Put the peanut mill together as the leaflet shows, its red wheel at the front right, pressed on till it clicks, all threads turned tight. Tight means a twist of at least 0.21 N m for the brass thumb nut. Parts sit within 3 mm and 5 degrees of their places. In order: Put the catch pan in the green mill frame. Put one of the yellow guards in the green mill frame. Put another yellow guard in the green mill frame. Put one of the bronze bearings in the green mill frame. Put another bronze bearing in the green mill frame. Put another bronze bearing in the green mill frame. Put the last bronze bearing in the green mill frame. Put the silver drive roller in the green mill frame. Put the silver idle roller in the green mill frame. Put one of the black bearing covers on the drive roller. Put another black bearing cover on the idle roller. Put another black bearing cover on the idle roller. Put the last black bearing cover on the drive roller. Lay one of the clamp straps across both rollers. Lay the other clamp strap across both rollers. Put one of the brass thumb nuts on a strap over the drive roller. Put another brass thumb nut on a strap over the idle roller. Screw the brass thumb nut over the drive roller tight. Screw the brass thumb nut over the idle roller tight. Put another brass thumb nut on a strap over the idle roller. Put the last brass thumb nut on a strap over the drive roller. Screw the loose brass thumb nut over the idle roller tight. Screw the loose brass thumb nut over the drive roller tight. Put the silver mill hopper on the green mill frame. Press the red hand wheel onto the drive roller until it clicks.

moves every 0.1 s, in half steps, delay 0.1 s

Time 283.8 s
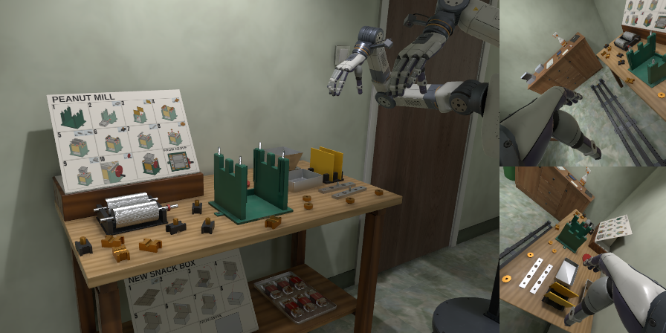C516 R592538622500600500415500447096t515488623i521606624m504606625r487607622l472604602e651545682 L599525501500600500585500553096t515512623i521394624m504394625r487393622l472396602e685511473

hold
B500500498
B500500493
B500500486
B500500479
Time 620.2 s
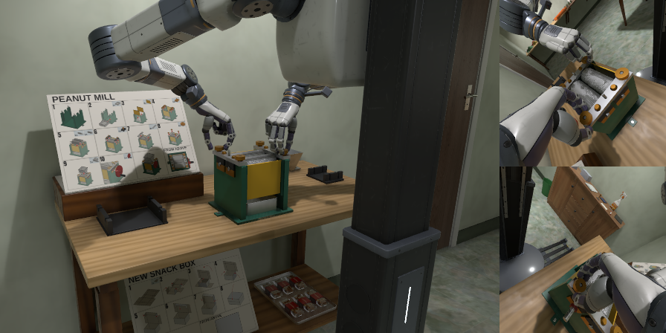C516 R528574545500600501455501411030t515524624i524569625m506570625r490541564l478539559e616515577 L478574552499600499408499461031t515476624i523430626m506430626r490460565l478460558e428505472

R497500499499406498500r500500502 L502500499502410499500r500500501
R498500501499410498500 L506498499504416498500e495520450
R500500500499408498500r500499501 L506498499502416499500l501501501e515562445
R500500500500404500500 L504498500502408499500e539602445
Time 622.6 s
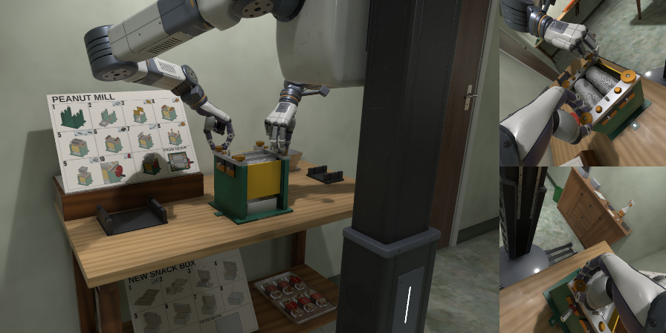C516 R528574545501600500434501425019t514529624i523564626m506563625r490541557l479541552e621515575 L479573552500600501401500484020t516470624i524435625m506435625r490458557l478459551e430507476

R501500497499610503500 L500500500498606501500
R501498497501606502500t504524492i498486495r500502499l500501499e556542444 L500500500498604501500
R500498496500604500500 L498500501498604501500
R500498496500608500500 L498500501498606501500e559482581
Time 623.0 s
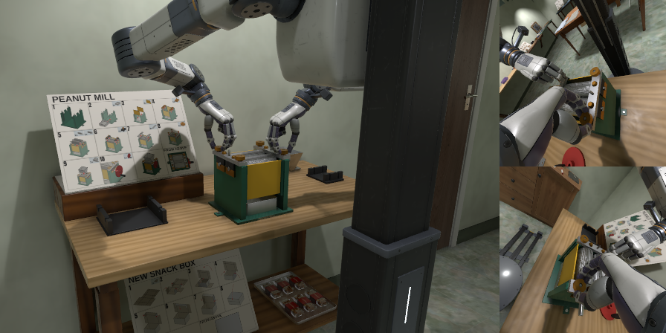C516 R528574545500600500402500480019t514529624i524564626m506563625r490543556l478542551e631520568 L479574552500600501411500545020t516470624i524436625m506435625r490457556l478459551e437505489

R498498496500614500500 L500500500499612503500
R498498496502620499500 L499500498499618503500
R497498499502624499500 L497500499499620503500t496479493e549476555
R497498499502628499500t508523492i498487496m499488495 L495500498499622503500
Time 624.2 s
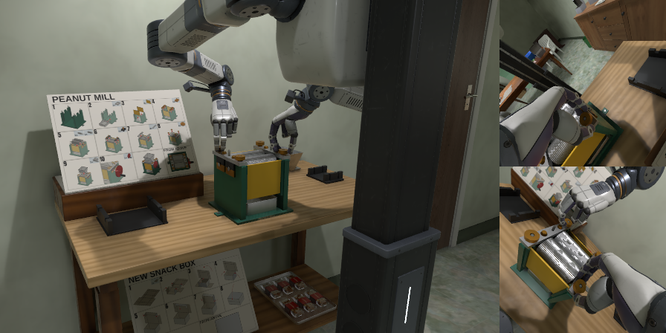C516 R528573545500600501423500564032t513523624i524570625m506571625r490542558l478541553e626544544 L479573552500600500475500597029t520475624i523430626m506432625r490457556l478459551e451500507

R504500498500418500500t502505500i500495500m500495500r500499507l501498506 L500500500500418500500t495496500i501506499m501504500r500503510l501502509
R503500497498446501500 L499500503500448500500m501503501
R503500497498474501500i500495500m500495500r500499503 L500500504502476499500t496496500i501506500m501498501
R504502498498490501500t500503501i500495500m500499500 Lt499496500i500499500l500500502
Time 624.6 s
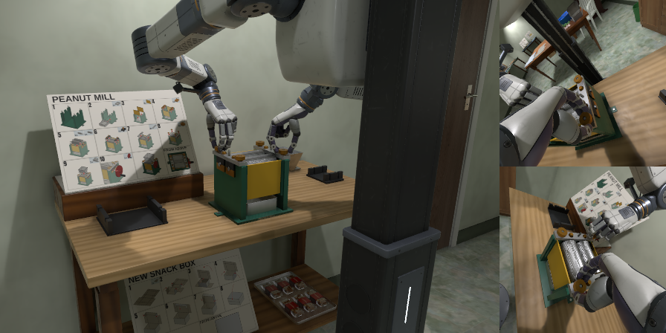C516 R528573544500600501402500522025t515527624i524566625m506567626r490540566l479539559e633531557 L479573552499600500433500575024t515472624i524434625m507432626r490460565l479461559e445504500

R502502499i500495500 Lt500496500
Rt500504500i500494500m500500499 Lt500501500i499503499m500502499
Rt501507498i499496499m500494498r500500499 Lt500493498i499509498m499506498r500500499l500500499
R502500499500502500500t502516494i498493497m500490496r500500497l500501498 L502500499500502500500t501484494i498514497m499511496r500500497l500500497
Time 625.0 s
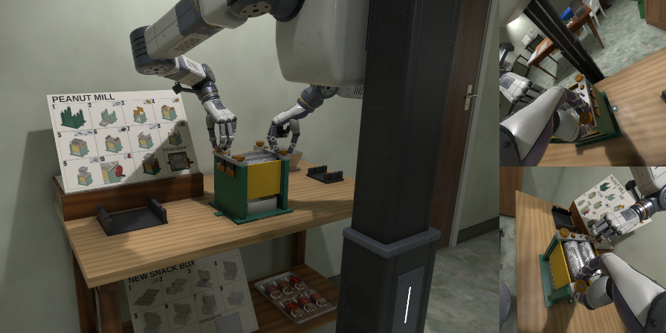C516 R528573544500600500402500520022t515529625i525563626m506568626r490540566l479539560e634529557 L479573553500600501432500573024t515470624i524432626m507431625r490460566l479461560e445504499

R500500500500514500500t503524491i497488495m499485495l501500497 L501500502500514500500t503471488i497518495m499516494e506490513
R500500500500528500500t503529488i497485494m499483493r500500497l501500497 L501500502500530500500t504464483i497520493m499518493r500500497l501500497
R501498502500538500500t504532486i497484494m499481492r500500497l501501497 L502500504500538500500r500500497l501499497
R501498502500540500500t507535483i497483493m499479491r500500497l501500497 L503498501500542500500i497521492m500517493
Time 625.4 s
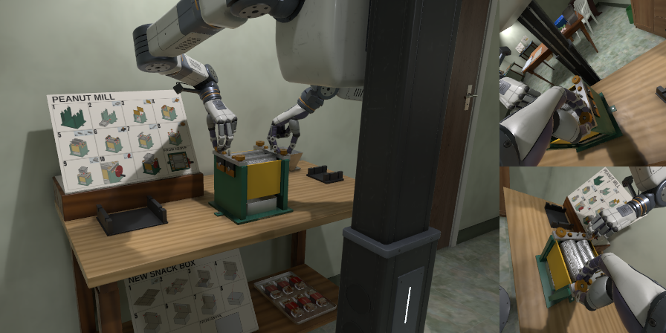C516 R528574544499600500405500531018t512531624i523561625m506567625r490540563l479539557e633532555 L479573553500600500442500581018t517468624i524435625m505434625r490460562l479461556e446503501

R500498504500542500500r500500497l500500498e482532471 L503498501500542500500r500500497l500500498
R500498504500542500500t510535484r500500497l500500498 L503500501498542501500t500465483r500499497l500500498
R502498504502542499500t512535484i498485494m499478490l500500498 L500500500498540501500
R502498505502542499500 L500498500501540502500t495465483m500513494r500499498l500499498
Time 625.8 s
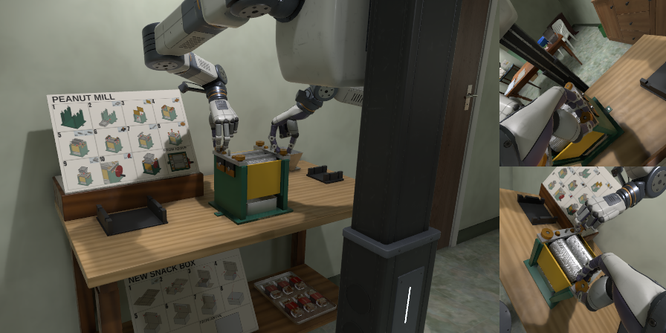C516 R528574543499600500419499559017t507532623i524560624m507568626r490540559l479539553e629540547 L480574553501600500469500595017t523468624i525435626m505437624r490459558l479460553e451502506

R501498506501544497500t515535484m498477490r500501498l500501498 L498498501501542502500
R500498504499544498500 L497498499501542502500t491466483i496522492r500499498
R500498504502544499500t518534483m498476489 L498500501500542500500e511484515
R501498506502542499500t519534483m501477489r499501499l500501499 L498500501500542500500t488466483r499499499l500499499
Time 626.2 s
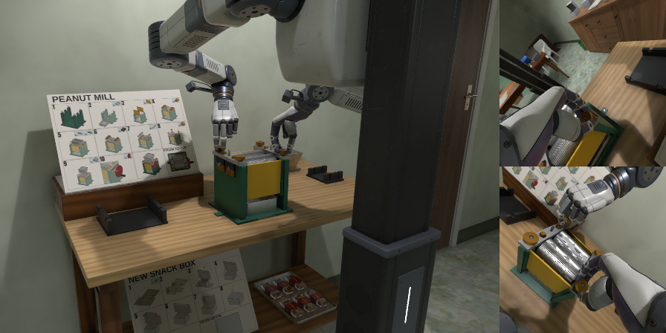C516 R528574543499600500438500579016t506532623i525558624m504568626r491541557l479540551e623547540 L480573553501600500496500600016t525467623i524434626m504437624r490458556l478459552e453500508

R501498506502542499500e462526469 L500500500499544503500
R503498507499542498500t511532484m499476488r499502499l500501500 L500498500499542503500t485468484m502513494r500499499
R505498506499530498500t504530485i496487494m498472487 L500498500501528502500
Rt495518492i496487495m499478491 L500498500501514502500t483468484r500499500
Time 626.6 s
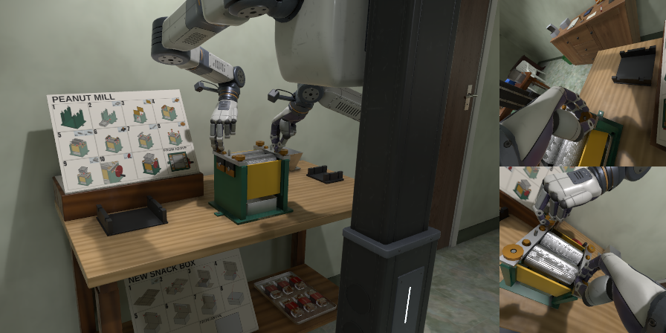C516 R526574544499600500460500592000t526551616i524556623m508563625r490543556l478542551e616552534 L480574553501600500520500598014t527465623i524435626m503437624r490457556l478458551e454498510

Ri497485494 L499498498
Rt494515492i497485494m496480491
Rt495516491i497483493m497478490
R512502497501498497500t496513493i497486494m497480491 L499498498502500504500t494482493i498513496m501508496
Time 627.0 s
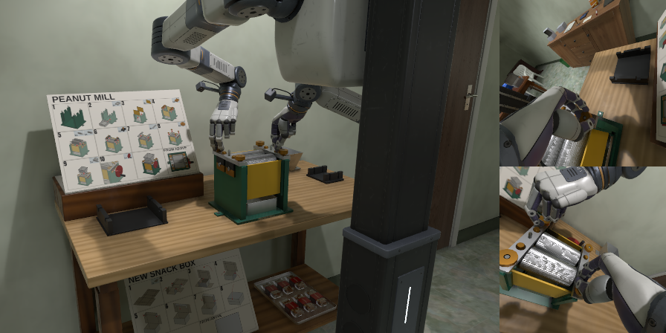C516 R526573545499600500461500592000t526551618i522555624m511562626r490543556l478542551e616552534 L480574553501600499521500598014t526465623i524435626m503437624r490457556l478458551e454498510

R514502498501492497500t493499500i500496498m495489495r500500503l500500502 L497498497502496504500t499498500i500501500m500501500
R516502497501474497500t490481505i502510501m496502498r500498508l501497505 L497498497501478502500t500502500i500498500m500498500
R514502498501446497500t489473506i502514501m498508499r500498506l501498507 L497498497501448502500t500504500i500496500m500495500
R514502498501424497500t487468507m499508499r500499503e568442572 L499500498501424502500t497508500i500494500m501493500r500501502l500501501
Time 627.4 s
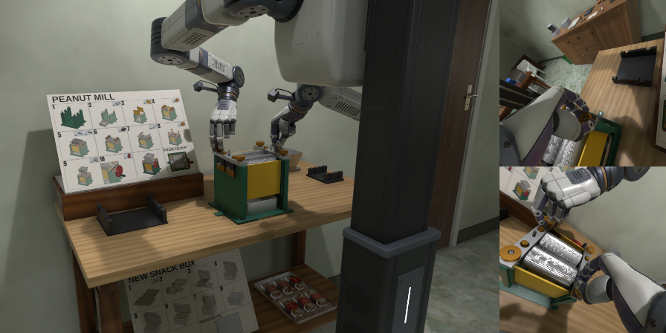C516 R526573545499600501445499584002t526547618i523563625m507565624r490541562l479539556e620549538 L479573552500600500505500600019t527467623i524433626m502434624r490457556l478458551e453500509

R513504501499414498500t485467507m499507501r500500502l500500504 L502500499501414502500t493509501i500497500m501493501r500503503l501502503
R514506502499410498500t484468505m499502501l500500502 L503500501500412500500t491506501m503496501r500502506l501502506e466514465
R506502504498410501500t493489501r500500502 L503500501502414499500t493503501m503500501r500500505l501501504
R500500500500424500500t501511500i500496500m500495500r500499502 L498500501501426497500t495496500i499506499m503504500r500500507l500501506
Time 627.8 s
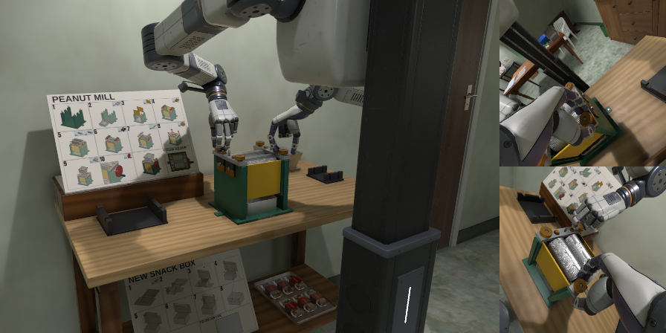C516 R529574545500600500408500539042t511512625i524569625m506570625r490541564l478539559e632535553 L479573553499600500448499585032t518476624i524430626m505429625r490459562l479461556e447503503

R499498498501450502500t504514500m500495500 L496502500501450497500t497495500i499506500m501505500
R500498496499476503500t504512499i500496500m500495500 L499500503499476498500t498495500i500506500m501505500
R504500498498492501500t502508499i500496500m500495500 L501500502500492500500t499496500i500500499m500501500
R503500501498504501500t501506500i500496501m500499500 L502500504500506500500t500496500i500499499m500500499
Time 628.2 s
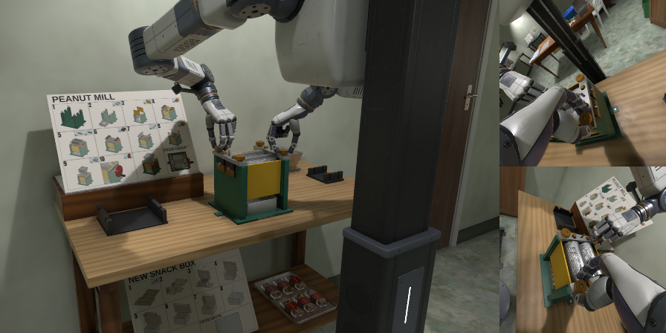C516 R528573544499600501401499517023t515528624i524565625m506567626r490540566l478539560e634529558 L479573552500600500429500571024t515471625i524433626m507432626r490459566l478461560e444504499

R500500500500520500500i500496500m500499499 L499500503500522500500t500495499i499506499m500504499r500500499l501500499
R500500500500534500500t501505499i499498499m500495498 L501500502500536500500t502481494i498515497m499512496r500500497l501499498e519490522
R500502500500540500500t502520493i498492496m499487495r500501498l501500498 L502500499501540502500t503469486i497522493m499519492l501500497
R500500500500542500500t504527489i498488495m499483493r500500497 L503500501501542502500t503465483i497522492m499520491r500500497l501500497
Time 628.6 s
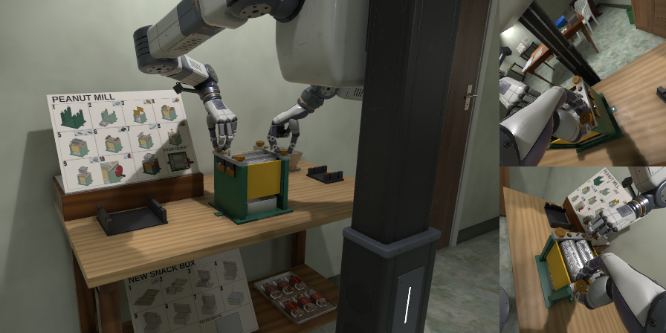C516 R528573544499600500406499535020t514530624i524563625m507567626r490540565l479539559e633533554 L479573553500600500445500583019t517469624i524434626m505434625r490459564l479461558e447503502

R501500502500542500500t505529487i498486495m499481492l501500497 L501500502500540500500t502464482i496522492r500500497l501500497
R501500502500540500500t507532486i498486495m499479491r500500497 L500498500500540500500r500500497
R501500502500540500500t509535483i497485494m498477489r500500497l501500498e476532471 L500498500500542500500t498465483i496522492m501517493r500500497l500500498
R502498504499542498500i497486495l500500498 L500500500500542500500t497466483i498523492r500500497l500500498e515488519
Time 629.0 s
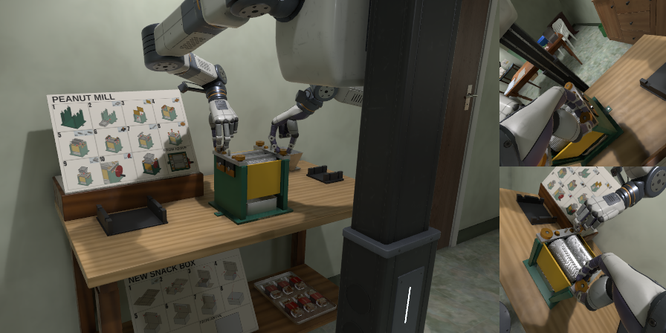C516 R528574544499600500417499556018t510531624i524560624m507568626r490540562l479539556e630539548 L479573553500600501466500594017t521467624i522434626m504436624r490460561l480461555e450502505

R502498504501542497500t513535483i497487495r500500497l500500498 L500500500500542500500
R500498504501542497500t514534484l500500498 L500500500501540502500t493466483m501515493r500499497l500499498
R500498504502542499500 L500500500499540503500
R501498506500544500500t517534484i496486494r500501498l500501498 L498498501499542503500t489466483
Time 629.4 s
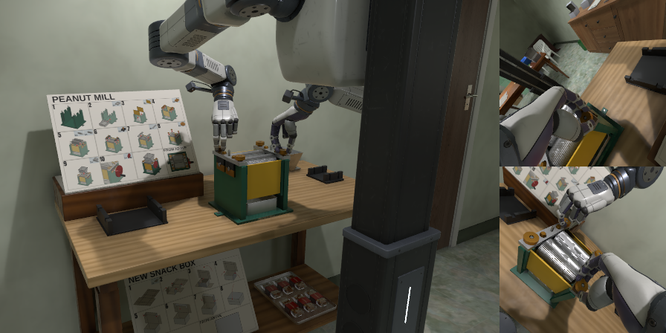C516 R528574543499600500438500579016t506532623i525559624m504568626r490540559l479540554e623547540 L480574552500600500497500600016t525467624i524434626m505438624r490459557l479460552e453500508

R502498505500544500500 L498498501500542500500t488466483r499499499l500499499
R503500507501536497500t512535483i496486495m501472488l500501498 L498498501500536500500t486466483
R506498508501522497500i497488495r500501499
R511500506t496522489i498488495m501476490l500501499 Lt483467483r500499499l500499499
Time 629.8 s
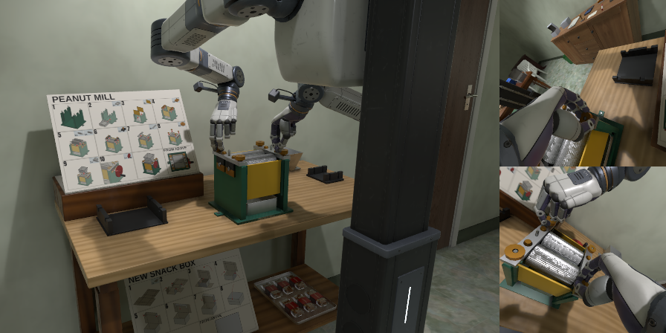C516 R526573544499600500457499590000t524548618i523556624m505565626r490541557l478541552e618551534 L480574552502600500518500598014t527466623i525436626m504438624r490458557l478459552e454499509

Ri498485494m499479490r500501499 L498498501502504504500
Rm498479490r500501499
Rt494516491i497483493m497478489r500502499
Rt497515492 Lt487473487i497517494m502513494
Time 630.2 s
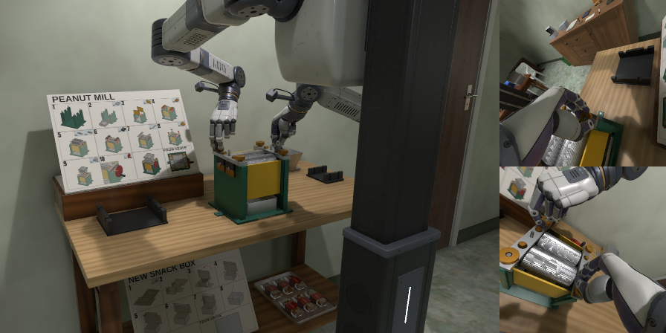C516 R527573545499600500459499591000t527552617i523557625m510562626r490542556l478542551e617551534 L480574552501600499519500598013t527465623i525436626m504438624r490457556l478458551e454499510

R511500495t495507497i498489496m495483492r500500501l500500501 L500498500t494490497i499507498m501505498
Rt492488504i500502499m495494496r500499504l501498503 Lt500501500i500499500m500499500
Rt489473507i501511500m496507499r500497507l501498507 Lt499503500i499497500m500497500
R510498493t488469507i501512500m498508499r500498508l500499504 L500494500t499505500i499495500m500495500
